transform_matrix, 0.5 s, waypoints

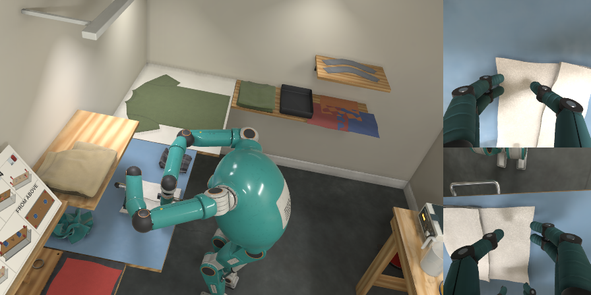R 337 192 851, 9 -9 -99, -20 97 -11, 43, tips 0 -31 145, 12 29 147, -12 29 146. L 518 213 851, 14 -8 -99, 19 -98 11, 43, tips 0 31 145, 12 -29 146, -12 -30 147. Base. Camera -162 1332 2351, 18 -75 -64, -93 -33 13
right matrix: -0.976 -0.200 0.090 0.337 -0.208 0.974 -0.094 0.192 -0.068 -0.111 -0.991 0.851; gripper: 0.043; thumb: 0.000 -0.031 0.145; index: 0.012 0.029 0.147; middle: -0.012 0.029 0.146
left matrix: 0.972 0.189 0.142 0.518 0.202 -0.976 -0.080 0.213 0.124 0.106 -0.987 0.851; gripper: 0.043; thumb: 0.000 0.031 0.145; index: 0.012 -0.029 0.146; middle: -0.012 -0.030 0.147
base: 0.000 0.000 0.000

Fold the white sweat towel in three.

right matrix: -0.976 -0.200 0.083 0.336 -0.206 0.977 -0.061 0.201 -0.069 -0.077 -0.995 0.852; gripper: 0.044; index: 0.012 0.030 0.146
left matrix: 0.973 0.189 0.131 0.517 0.196 -0.980 -0.046 0.224 0.119 0.070 -0.990 0.853; gripper: 0.044; thumb: 0.000 0.031 0.146; index: 0.012 -0.030 0.146
